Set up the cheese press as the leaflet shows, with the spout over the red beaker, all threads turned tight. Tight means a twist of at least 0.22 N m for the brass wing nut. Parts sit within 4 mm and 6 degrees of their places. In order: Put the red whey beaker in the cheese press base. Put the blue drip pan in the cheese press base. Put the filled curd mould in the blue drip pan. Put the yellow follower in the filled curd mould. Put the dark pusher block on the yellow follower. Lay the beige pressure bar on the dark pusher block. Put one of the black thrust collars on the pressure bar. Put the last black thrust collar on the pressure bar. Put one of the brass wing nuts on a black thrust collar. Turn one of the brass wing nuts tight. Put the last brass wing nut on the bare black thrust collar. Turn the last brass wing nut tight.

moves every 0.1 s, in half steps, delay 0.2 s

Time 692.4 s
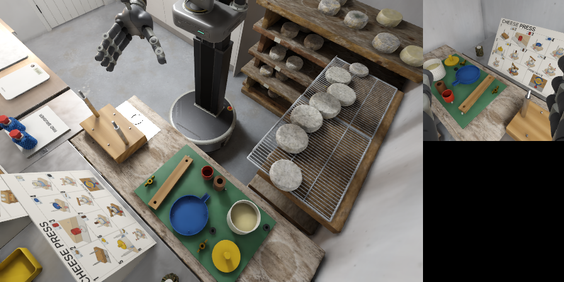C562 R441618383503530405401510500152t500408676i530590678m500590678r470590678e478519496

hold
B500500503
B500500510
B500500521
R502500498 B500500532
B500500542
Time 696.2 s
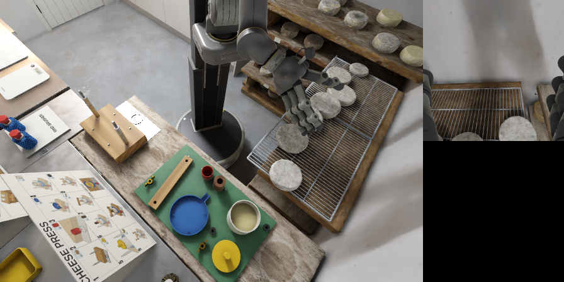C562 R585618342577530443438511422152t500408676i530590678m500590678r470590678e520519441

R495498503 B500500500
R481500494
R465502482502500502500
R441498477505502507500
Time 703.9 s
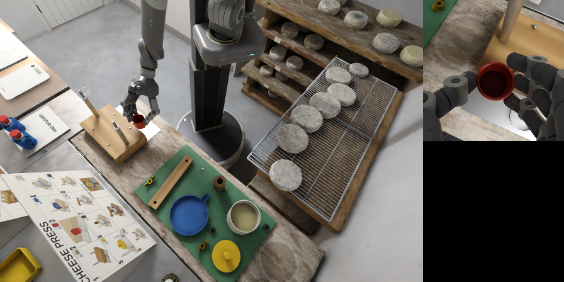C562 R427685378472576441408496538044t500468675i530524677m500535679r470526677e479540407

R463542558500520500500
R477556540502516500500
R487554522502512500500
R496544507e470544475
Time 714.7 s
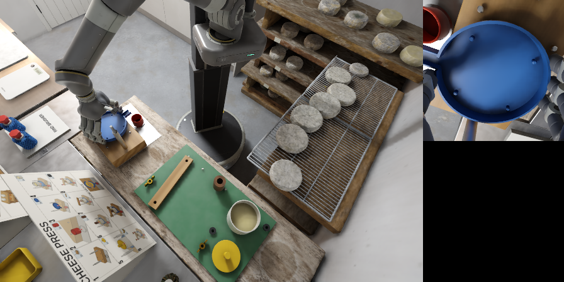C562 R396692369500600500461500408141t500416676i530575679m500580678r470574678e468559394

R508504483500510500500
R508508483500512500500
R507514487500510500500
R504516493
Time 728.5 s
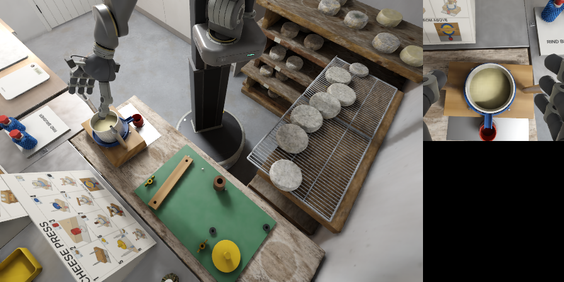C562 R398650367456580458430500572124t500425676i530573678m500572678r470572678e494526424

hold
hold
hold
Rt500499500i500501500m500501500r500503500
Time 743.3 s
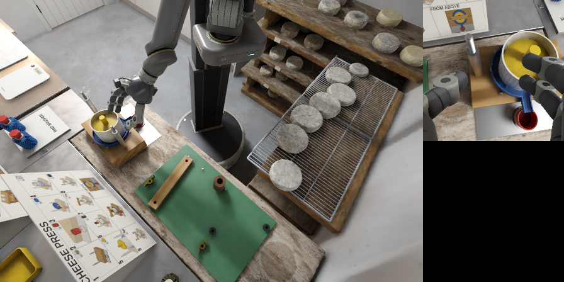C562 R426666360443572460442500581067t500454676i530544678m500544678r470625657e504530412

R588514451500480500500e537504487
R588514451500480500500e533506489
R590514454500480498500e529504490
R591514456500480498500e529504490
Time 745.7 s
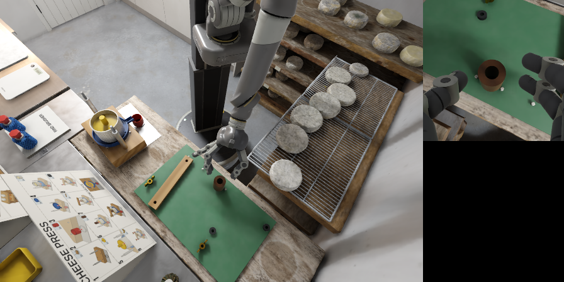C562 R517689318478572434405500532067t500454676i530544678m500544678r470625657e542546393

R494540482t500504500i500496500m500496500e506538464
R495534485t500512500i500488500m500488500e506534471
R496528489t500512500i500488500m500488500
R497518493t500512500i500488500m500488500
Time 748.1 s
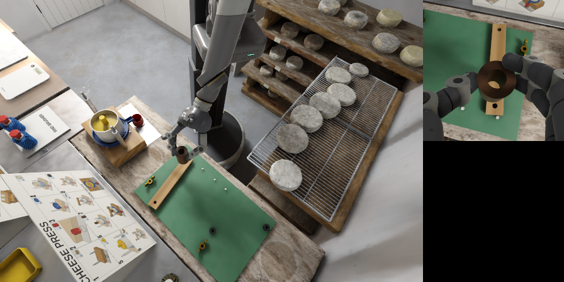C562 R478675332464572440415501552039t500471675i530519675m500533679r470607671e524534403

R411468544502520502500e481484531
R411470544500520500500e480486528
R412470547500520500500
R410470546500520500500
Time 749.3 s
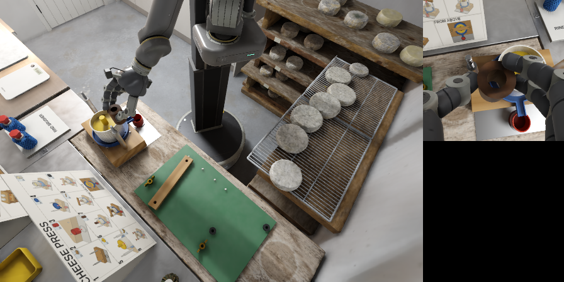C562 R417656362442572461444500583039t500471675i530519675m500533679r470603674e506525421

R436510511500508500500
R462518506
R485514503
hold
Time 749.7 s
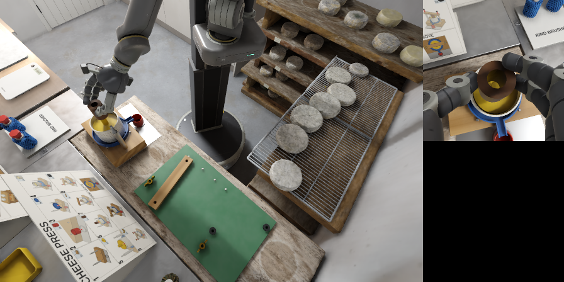C562 R401657366440572465451501587039t500471675i530519675m500533679r470603674e496528418

hold
hold
R500500498502502500500
R500504498505500503500
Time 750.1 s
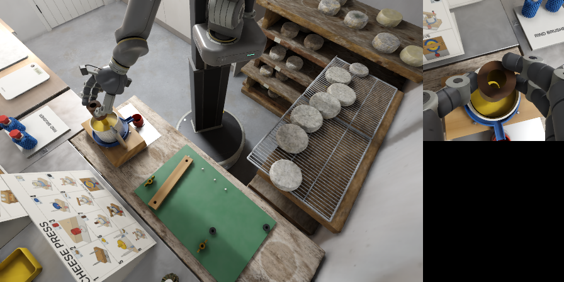C562 R400658366440572465451500587039t500471675i530519675m500533679r470603674e494529417

R502506498509500508500
R502508498507500508500
R500508498
R498510502
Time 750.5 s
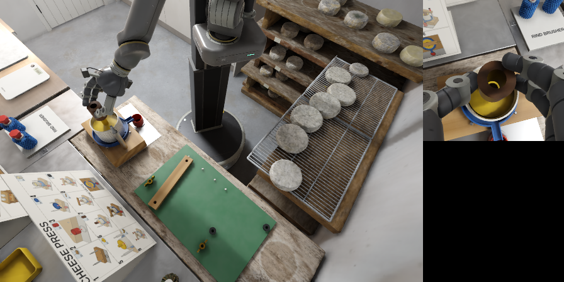C562 R400659365437571468451495587039t500471675i530519675m500533679r470603674e497531411

R498510502
R502510500
R502512500
R500512500
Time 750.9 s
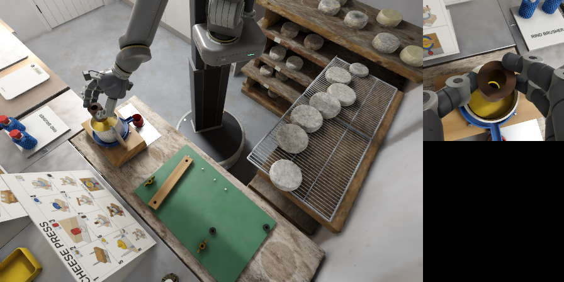C562 R400662366437571469451494587039t500471675i530519675m500533679r470603674e496532410

R500510500
R500510500
R502510500t500509498i500499499m500481494
R500510500
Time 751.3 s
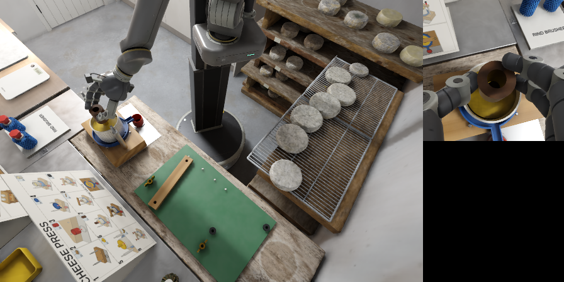C562 R400664365437571469451494587039t500471675i530519675m500533679r470603674e495533408

R500512500
R500512500
R500510500t500511497m500482495
R500510500
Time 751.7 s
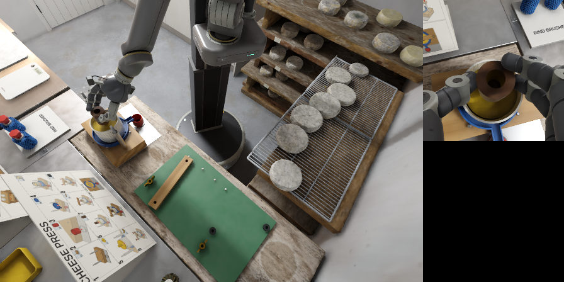C562 R400667366437571469451494587039t500470676i530518675m500532678r470603674e494535407

R500510500
R500512500
R502512500
R500510500
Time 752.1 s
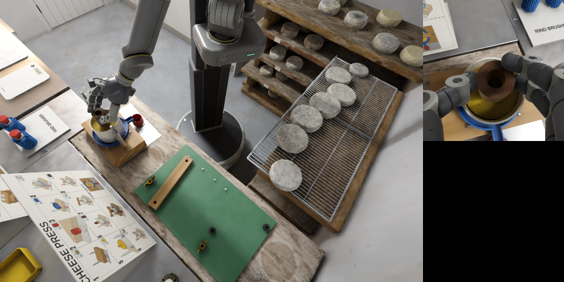C562 R400669365437571469451494587039t500470676i530518675m500532678r470603674e493536405

R500510500
R500510500t500506499m500490498r500503498
Rt500501500m500499500r500501500
R502502500t500499500i500501500m500501500
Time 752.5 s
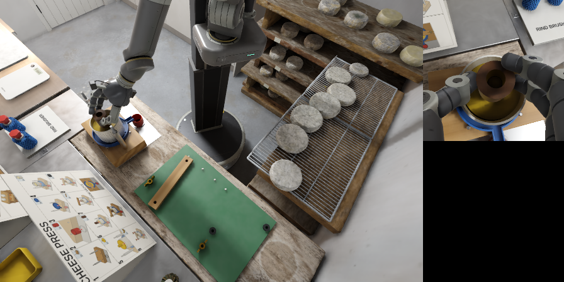C562 R400672365437571469451494587039t500470676i530518675m500532678r470603674e491537404

Rt500497500i500503500m500502500
Rt500496500i500505501m500503500r500500501
Rt500493500i500512502m500506500r500505497
Rt500490500i500518503m500509500r500512492
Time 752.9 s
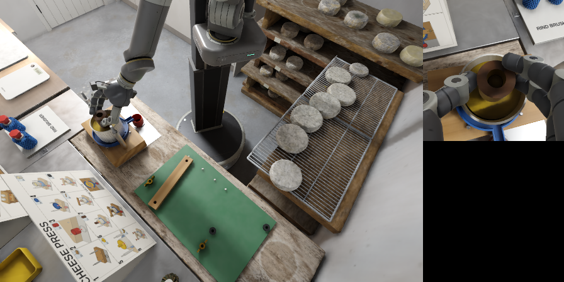C562 R400672366437571469451494587044t500467676i530520675m500535679r470603673e491538403

Rt500491500i500516502m500505500r500516488
Ri500511501
Rr500506495
R502492502i500503501r500505496
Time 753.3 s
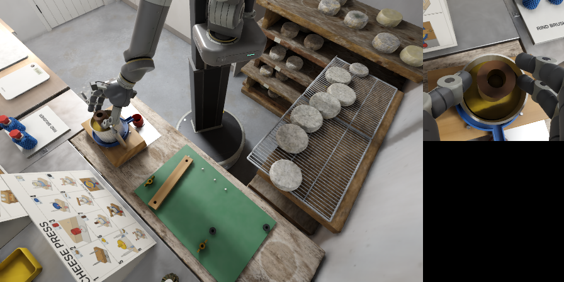C562 R400672365437571469451494587060t500458676i530537677m500542679r470613666e491538403

R507478506r500505496
R515464507i500501500
R520452510r500505496e538470535
R520444512r500505496e542466542
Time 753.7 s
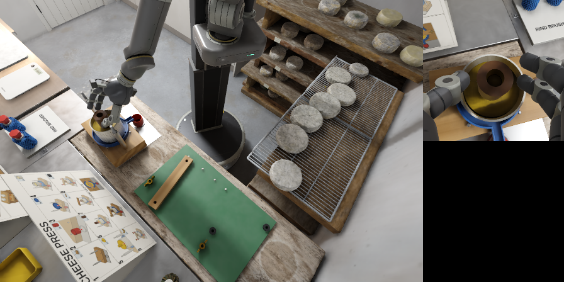C562 R401669366437571469451494587062t500457676i530541678m500542679r470616664e492536405

R520442512500500498500r500505496e543466546
R516446510r500505495e540472543
R513458507r500504496
R507474504r500504496
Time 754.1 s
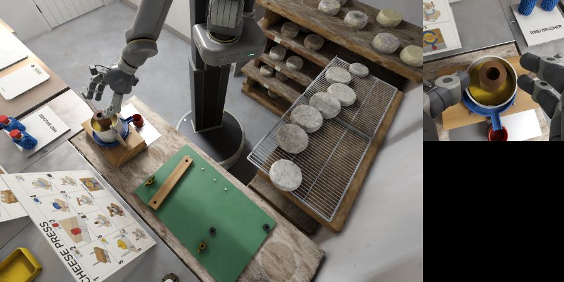C562 R406655369437571468450495587062t500457676i530541678m500542679r470621660e503527416

R502490500r500503497
hold
hold
Rr500503497
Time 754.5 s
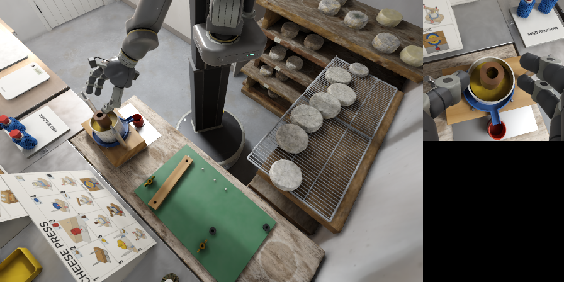C562 R407652369437571469451495587062t500457676i530541678m500542679r470620661e506526419

Rt500498501i500502501m500502500
Rt500487503i500513503m500512502r500498501
Rt500470504i500527504m500530503r500491507
Rt500459501i500541500m500536501r500482511
Rt500465498i500531498m500531498r500478511
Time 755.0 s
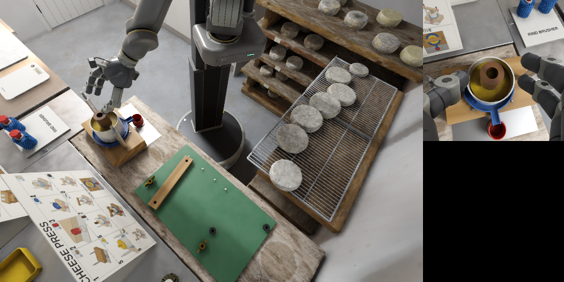C562 R407652369437571469451495587069t500453677i530545679m500545679r470617664e506526419

Rt500480497i500518497
Rt500488496i500510497m500512497
Rt500493497
Rt500496498i500504499m500504499
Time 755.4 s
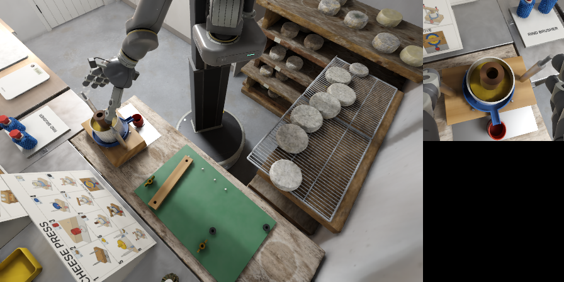C562 R407652369437571469451495587150t500412678i530585680m500585680r470592677e506526419

R507496497
R518490492500498498500
R536494483503496495500t500507500i500492500m500492500r500492500
R556510469506492489500t500512500i500488500m500488500r500487500
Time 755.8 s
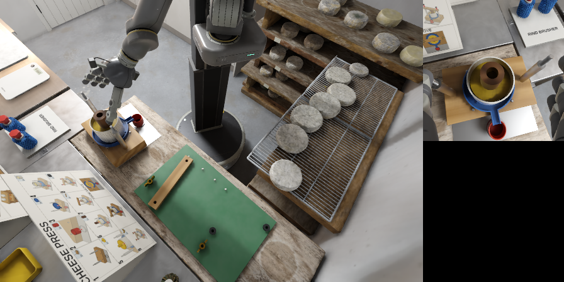C562 R407652369437571469451495587152t500408676i530591678m500591678r470591678e506526419

R569526455509490486500t500511500i500489500m500489500r500488500
R572536450510488482500t500509499i500489499m500490499r500489499
R575540446513484478500t500507500i500489500m500489500r500488500
R574540448515482477500t500506500i500489500m500489500r500488500
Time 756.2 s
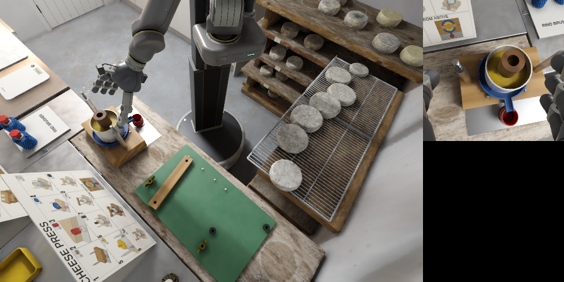C562 R421655361446578469445495583135t500419677i530578678m500578679r470577678e512526417

R573542444515482477500t500507499i500488500m500488500r500487500
R572544442516482475500t500507499i500489500m500489500r500488500
R568548441518482475500t500508499i500488500m500489500r500488500
R564548440519482477500t500509500i500488500m500488500r500488500
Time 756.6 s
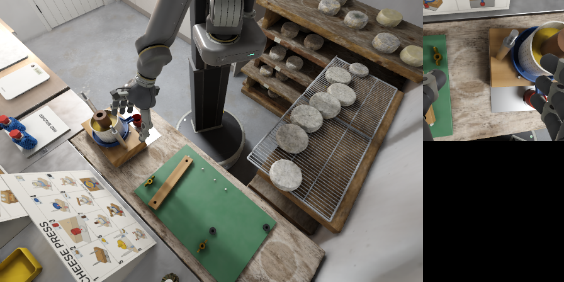C562 R435663351461588472435496576116t500426677i530565678m500566678r470564678e511528413

R563552436519482477500t500510500i500488500m500488500r500488500
R561554433519482477500t500511500i500488500m500488500r500488500
R557556434519484479500t500511500i500488500m500488500r500490500
R554556436518484481500t500511500i500495500m500495500r500495500
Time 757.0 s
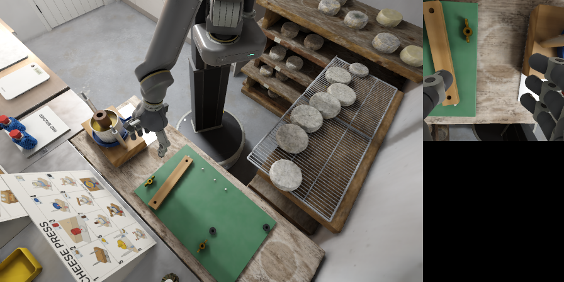C562 R452676336483597483424498565089t500437676i530549678m500549678r470547678e507538397

R552558437517486485500t500510500i500495500m500495500r500496500
R545562444515488487500t500512500m500497500r500498500
R536558456510490490500t500512500e486560452
R520548476t500503500i500497500m500497500r500497500e488540471
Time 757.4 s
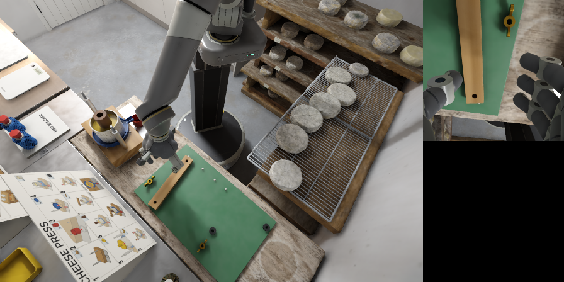C562 R463687324495600495418499557070t500448676i530541678m500542678r470540678e506549385

R508532491500500498500t500502500i500499500m500499500r500499500
R502514498t500503500i500499500m500498500r500499500
Rt500509498i500497499m500496499r500497499
Rt500501500i500500499m500500499r500501500
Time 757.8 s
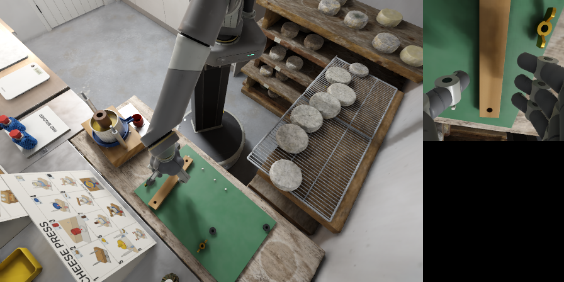C562 R469698318500600501415500553059t500456676i530538678m500538678r470538678e505559377

Rt500501500i500501500m500501500
hold
R500502500
R500512500m500501500
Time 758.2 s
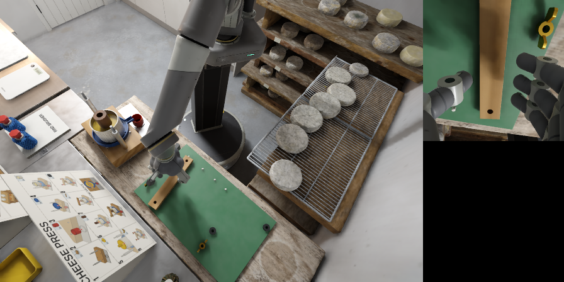C562 R468698318500600500415500553055t500460676i530538678m500538678r470538678e504559377

R500526500
R500534500
R500534500
R500530500
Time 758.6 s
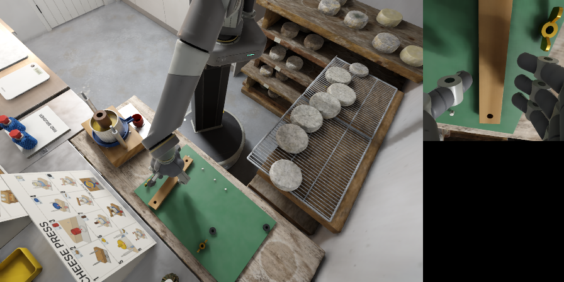C562 R468703317500600500415500553056t500460676i530538678m500539678r470538678e504562375

R500524500t500503500i500497500m500497500r500497500
R502514500t500511500i500488500m500488500r500488500
R502506500t500512500i500488500m500488500r500488500
R500502500t500504500i500498500m500498500r500498500
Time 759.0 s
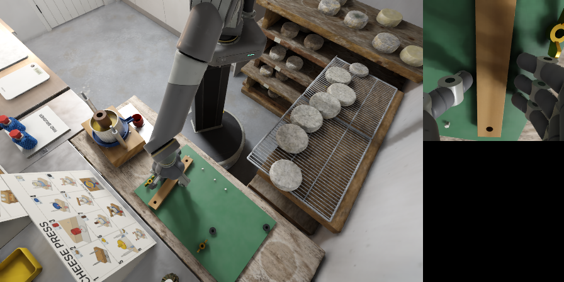C562 R468709317500600500415500553049t500463676i530535678m500535678r470535678e503565373

R500502500500498500500t500503499i500500499m500500499r500500499
Rt500509497i500497499m500497499r500497499
Rt500515495i500492498m500492498r500492498
R500498502t500515495i500491498r500492498
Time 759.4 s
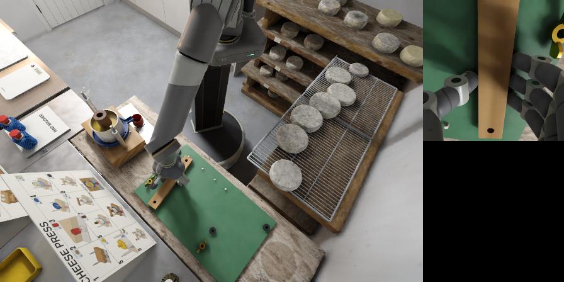C562 R469709317500600500415500553038t500469675i530530678m500530678r470530678e503566373

R500484500t500516495i500489498m500490498r500490498
R500464500
R492444509500496500500t500516495r500490498
R484430519500490500500
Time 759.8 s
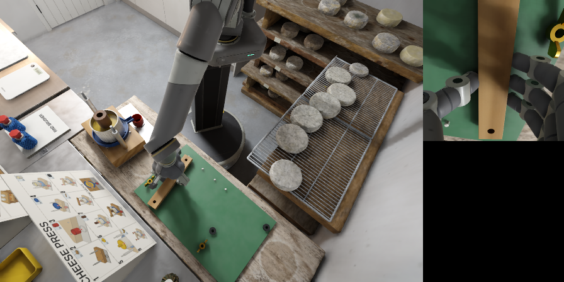C562 R468706317500600500415500553035t500471675i530528678m500529678r470529678e503565374

R469424532500482500500i500490497
R456424544500474500500
R449428548500468500500
R450430551502466500500
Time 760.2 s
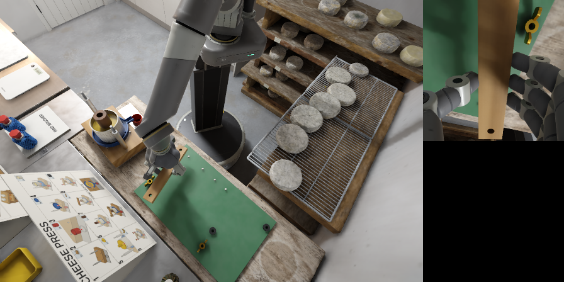C562 R462689324500600499409500541035t500470675i530528678m500528678r470528678e501551384

R453434549502466500500
R453438547502466500500
R454440545500466500500
R454442545500466498500
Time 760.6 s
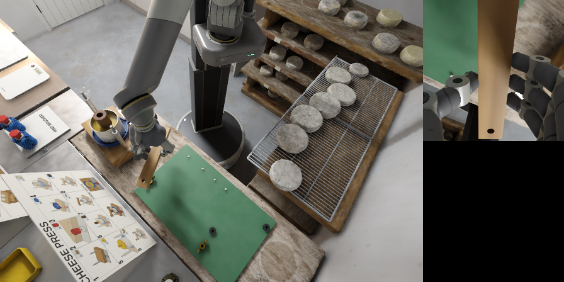C562 R453676334499600500402499519035t500470675i530528678m500528678r470528678e497543393

R454444545502466498500
R452446543502466500500
R450448543500466500500
R448452544500466500500
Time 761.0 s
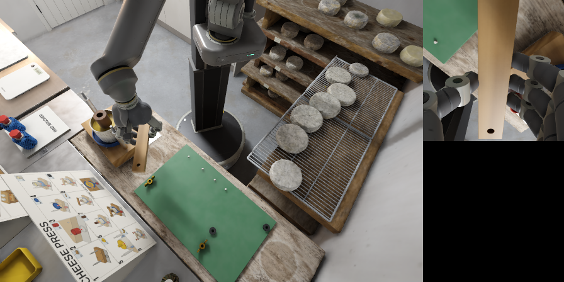C562 R441662345500600500401500489035t500470675i530528678m500528678r470528678e493535407

R440456542502466500500
R434460539502466500500e471494529
R428470540500466500500
R420476540500466500500
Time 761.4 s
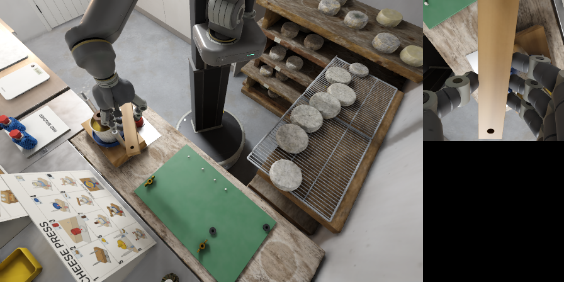C562 R430653353500600500406500467035t500470675i530528678m500528678r470528678e490533413

R416482539500466500500
R411488536500466500500
R413498535502470500500
R420506532502474500500
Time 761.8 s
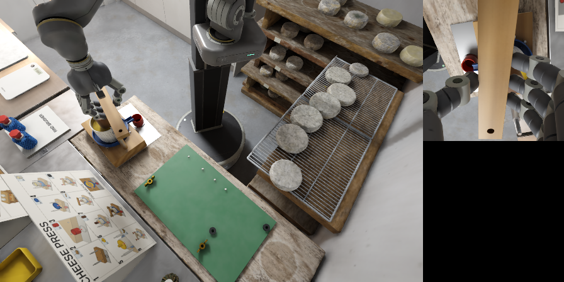C562 R412649362500600499418500443035t500470675i530528678m500528678r470528678e482533417

R442516522500484500500
R467520513500492502500
R487514505500498502500
R498504500
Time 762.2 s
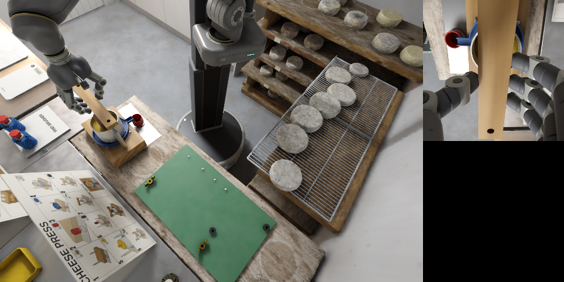C562 R397651368501600500428501430035t500470675i530528678m500528678r470528678e471539417

hold
hold
hold
R500500500498500502500
R500504500495500503500
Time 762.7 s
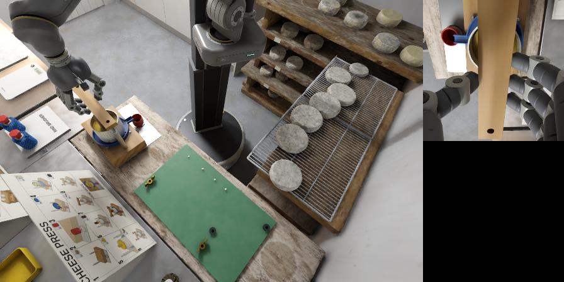C562 R396652368500600500428500430035t500470675i530528678m500528678r470528678e470540416

R500508500496500501500
R502508500
R500510500
R500510500
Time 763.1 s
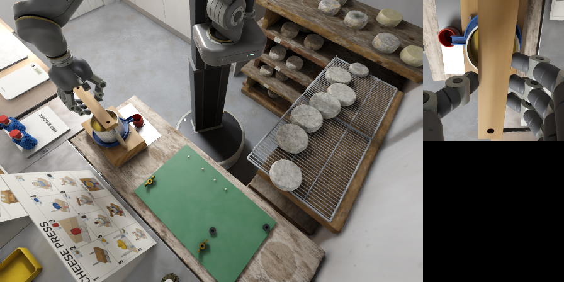C562 R396654368499600498428498430035t500470675i530528678m500528678r470528678e470539417

R500510500
R502510500
R502512500
R500510500
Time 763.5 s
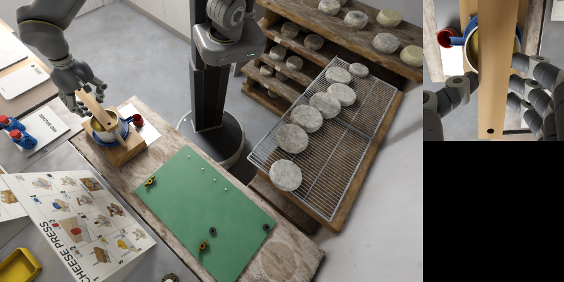C562 R396656368499600498428498430035t500470675i530528678m500528678r470528678e470540417

R500510500
R500510500t500516496m500490497r500490497
R500510500
R500510500
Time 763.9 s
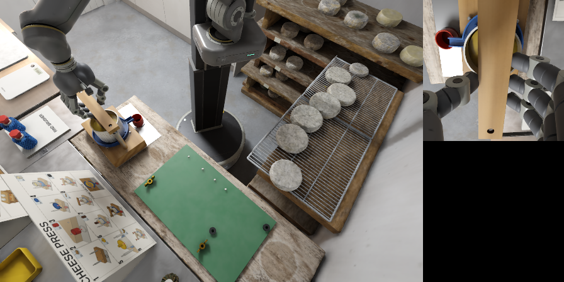C562 R396659368499600498429498430035t500470675i530528678m500528678r470528678e469541416

R500510502
R502510502
R502510500
R500510500
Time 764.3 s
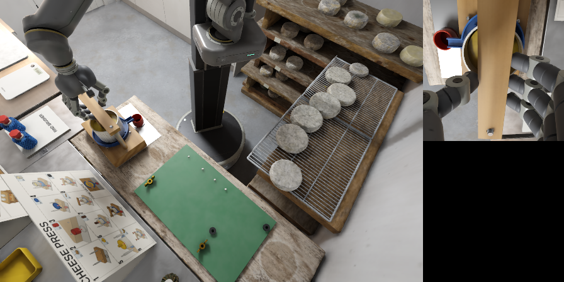C562 R395661368499600498429498430035t500470675i530528678m500528678r470528678e468541415

R500510500
R500510500t500513496i500492498m500492498r500492498
R502508500t500505498i500497499m500497499r500497499
R500504500t500499500i500501500m500501500r500501500
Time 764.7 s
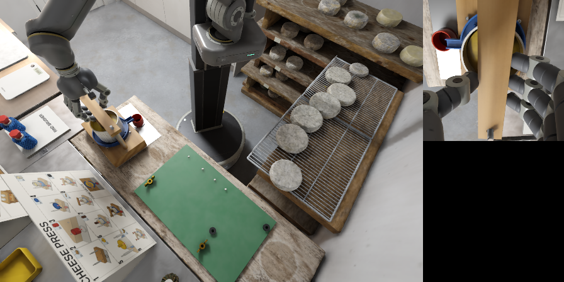C562 R396664368499600498428498430035t500470675i530528678m500528678r470528678e467542415

R500500500t500498500i500502500m500502500r500502500
Rt500497500i500503500m500503500r500503500
Rt500496500i500504500m500504500r500504500
Rt500493500i500507500m500507500r500507500
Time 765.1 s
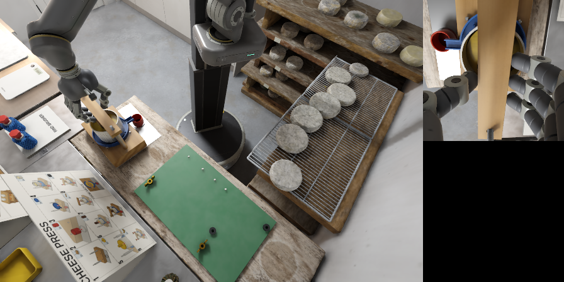C562 R396665368499600498428498430039t500468676i530530678m500530678r470530678e467543415

hold
hold
Ri500502500r500502500
Rt500492503i500511502m500507502r500511502
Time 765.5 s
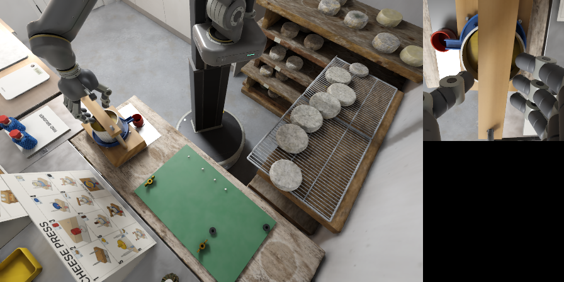C562 R396665368499600498428498430051t500462676i530536678m500536678r470536678e467543415

Rt500476506i500531503m500523505r500534503
Rt500460503i500557496m500535503r500557496
Rt500459499i500569482m500543498r500568482
Rt500467495i500546483m500531496r500545483
